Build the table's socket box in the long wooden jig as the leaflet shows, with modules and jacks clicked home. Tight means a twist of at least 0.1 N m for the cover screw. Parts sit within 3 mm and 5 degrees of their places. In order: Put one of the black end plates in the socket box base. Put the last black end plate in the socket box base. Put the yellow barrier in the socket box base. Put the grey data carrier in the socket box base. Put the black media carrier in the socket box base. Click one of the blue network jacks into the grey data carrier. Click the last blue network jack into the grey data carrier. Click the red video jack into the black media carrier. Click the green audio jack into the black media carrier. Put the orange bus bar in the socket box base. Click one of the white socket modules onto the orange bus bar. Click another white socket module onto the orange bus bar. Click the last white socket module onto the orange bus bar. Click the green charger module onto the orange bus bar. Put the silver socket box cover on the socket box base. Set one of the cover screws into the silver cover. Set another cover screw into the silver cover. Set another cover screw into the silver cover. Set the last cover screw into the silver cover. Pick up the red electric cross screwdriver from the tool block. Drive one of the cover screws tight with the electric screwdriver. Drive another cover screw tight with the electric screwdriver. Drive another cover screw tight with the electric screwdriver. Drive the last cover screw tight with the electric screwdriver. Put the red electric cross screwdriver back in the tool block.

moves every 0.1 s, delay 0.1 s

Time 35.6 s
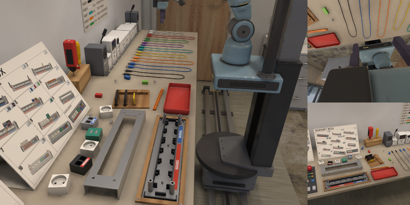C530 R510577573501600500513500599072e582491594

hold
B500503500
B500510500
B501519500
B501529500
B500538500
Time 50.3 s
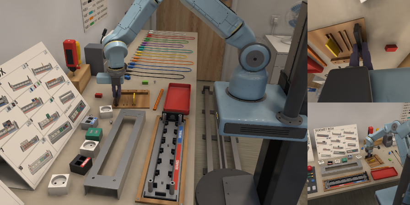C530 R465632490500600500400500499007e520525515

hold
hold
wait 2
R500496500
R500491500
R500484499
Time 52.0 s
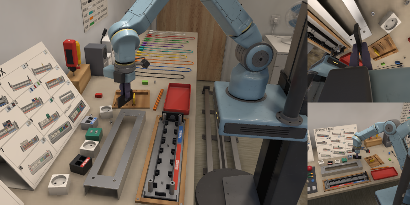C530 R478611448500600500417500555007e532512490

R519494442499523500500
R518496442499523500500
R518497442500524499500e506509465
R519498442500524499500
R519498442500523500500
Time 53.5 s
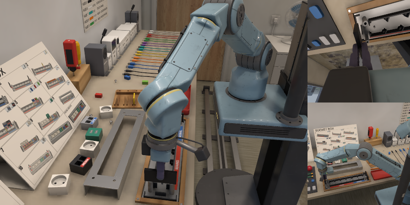C530 R504620367500600501515499599007e545537431

R500520501
R500513500
R500507500
R500504500
hold
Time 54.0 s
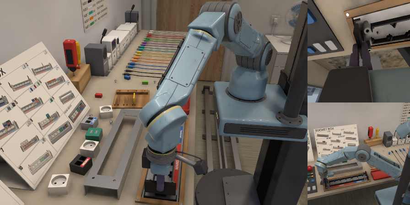C530 R505628367500600500515500599007e544541430

hold
hold
hold
R500500500
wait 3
R500501501
R501503501500500499500
R501505501
R500506500
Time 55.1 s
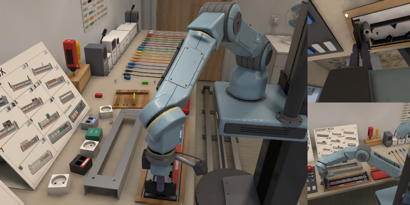C530 R505629367501600500515499599007e544542430

R500505500
R500505500
R500506500
R499505500
hold
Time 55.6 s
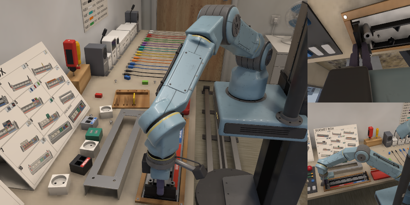C530 R505632367501600500515499599007e543543429

R500501500
hold
hold
R500501500500500500510
R500501500500500500507
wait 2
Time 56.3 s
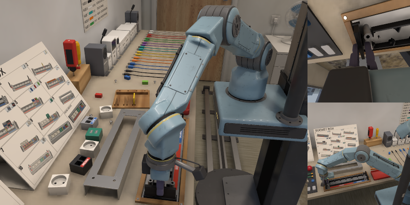C530 R505633367500600501515499599014e543543429

hold
R500500499
R500498499
R500495499
R500491500
R500485500
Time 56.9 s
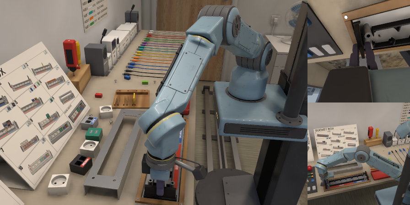C530 R505632367500600500515499599014e543543429

R500479500
R500476500
R499479507500503500500
R495483523500508500500
R492488540500513500500
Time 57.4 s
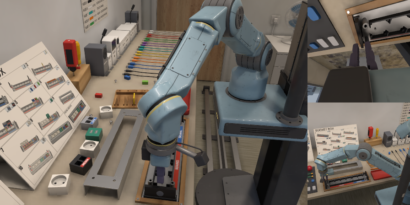C530 R505621368500600500517500599014e545537431

R490493550500516500500
R490496555500518500500
R489497557500519500500e497473532
R489498557500519499500
R488499557501519499500
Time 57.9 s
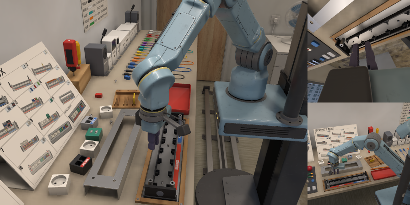C530 R499617395500600500546500589014e545521447

R489500557501519500500
R489501557500519500500
R489502557500518500500
R488502557501518500500
R488503558501519500500
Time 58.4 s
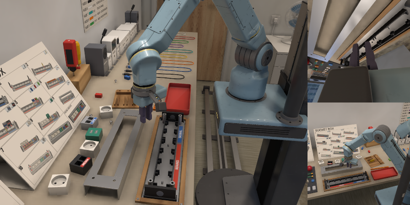C530 R493617427500600500575500566014e544512462

R489503558500519500500
R489504557500519500500
R489505556500519500500
R489507556500518499500
R488507557500518499500
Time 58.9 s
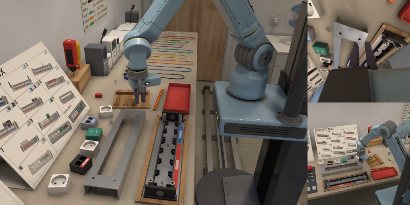C530 R487619458500600500594500535014e541508475

R489509555500518500500
R490512549501517500500
R492512540501513500500
R495511525500508500500
R498509513500504500500
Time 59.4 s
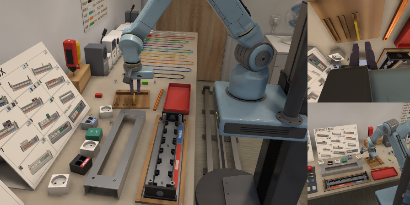C530 R481625486501600500600499504014e534511485

R499506505
hold
hold
hold
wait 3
R500507500
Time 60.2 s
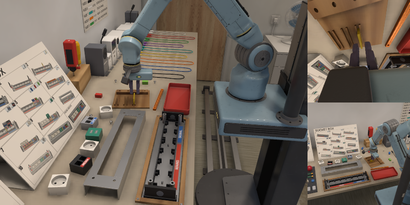C530 R480627490501600500600499501014e532512487

R500514500500501500500
R500514500
R500508500
R501504500
R502502500
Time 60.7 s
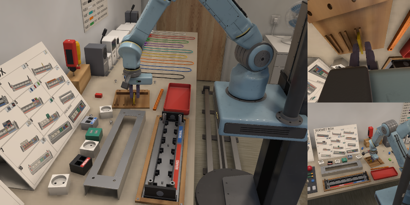C530 R480632490501600500600499500014e529515487

hold
hold
R499500500500500500486
hold
R500500500
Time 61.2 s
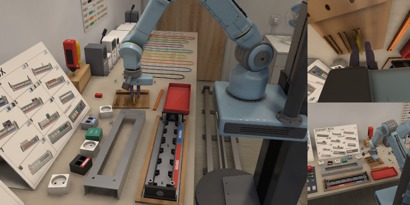C530 R481633490501600500600499500011e529515487

hold
hold
hold
hold
hold
R500496500
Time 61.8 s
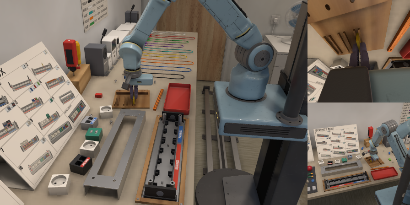C530 R481633490501600500600499500004e529515487

R500492500
R501486499500499500500
R502481496500497500500
R508482483500490500500
R516485467500480500500
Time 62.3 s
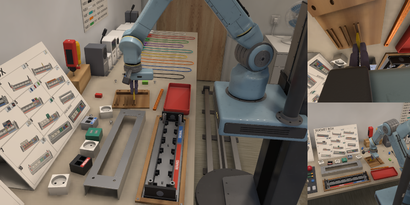C530 R482626488500600500600500504004e533512487

R521490456500473500500
R524493451500470500500e516491487
R525497448500469500500e514494486
R526498447500468500500e513496484
R526500447500468500500e510498482
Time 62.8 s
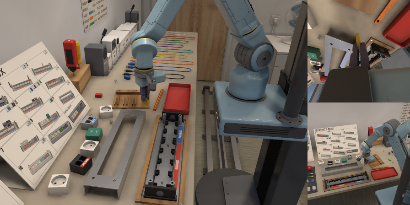C530 R494622463500600500584500555004e542506480

R526501447500468500500
R525503449500469500500
R524505450500470500500
R523508453499472500500
R520509459499476500500
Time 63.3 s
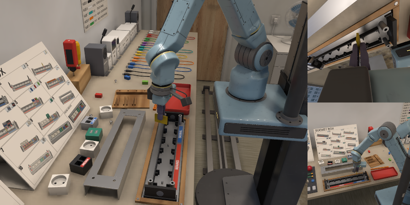C530 R508623434500600500538499593004e546507469

R513509472500483500500
R508509484500490500500
R503506494499496500500
R501503499
R500501500500500500500
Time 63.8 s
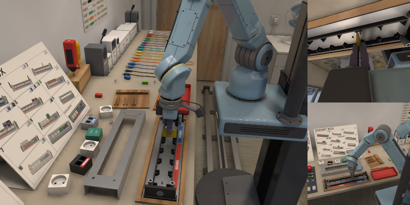C530 R513628423500600500516500599004e546511461

hold
hold
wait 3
R500501501501500500500
R500502501
R500504500
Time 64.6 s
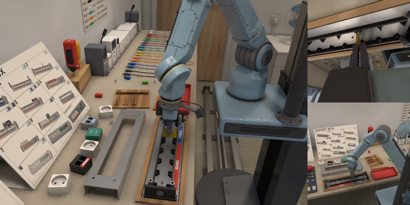C530 R513628423500600501516499599004e546511461

R500505500
R500506500
R500506500
hold
R500501500
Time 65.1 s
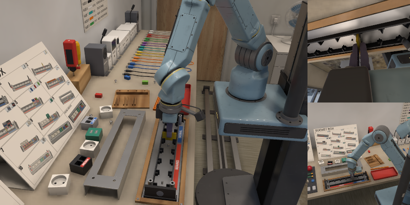C530 R513631423500600501516499599004e545513460

hold
hold
R500500500500499500510
R500500500500499500507
hold
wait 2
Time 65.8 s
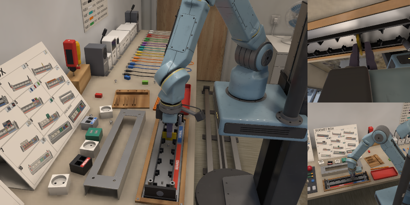C530 R513631423500600501515499599013e544513460

R500500499
R500499498
R500496499
R500490500
R499484500
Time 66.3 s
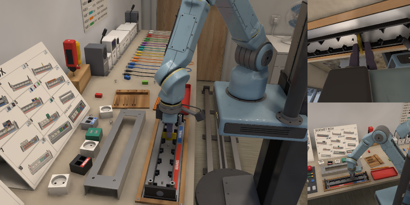C530 R513630423500600501515499599013e545512460

R494481502500497500540
R483482506500489500540
R470486511500479500538
R457491516500471500500
R450495518500466500500
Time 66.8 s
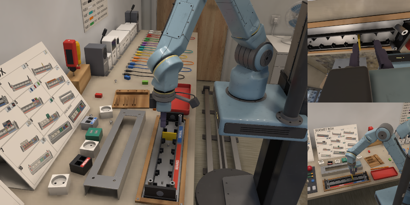C530 R506621426500600501498499600040e544510466

R447498519500464500500
R448501519499464500500
R448503519499464500500
R448504518500464501500
R448507518500464501500
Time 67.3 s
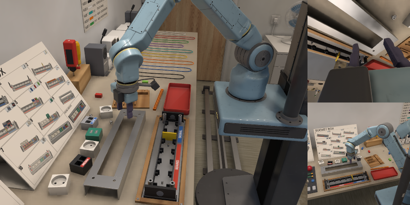C530 R478620436501600500436501577054e527520479

R451510518500466500500
R457513516500470500500
R467514512500477501500
R480513507500486501500
R491509503500493501500
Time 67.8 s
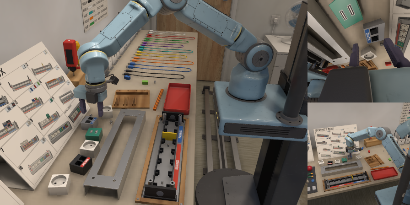C530 R453626445501600500404501529054e512536486

R497506500
hold
hold
hold
R500500500
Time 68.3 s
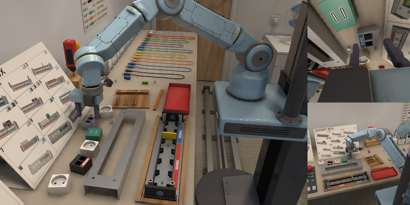C530 R451629445500600500403500523054e511539486

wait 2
R500508500
R500515500500500499500
R500515499
R500509499
R499504500
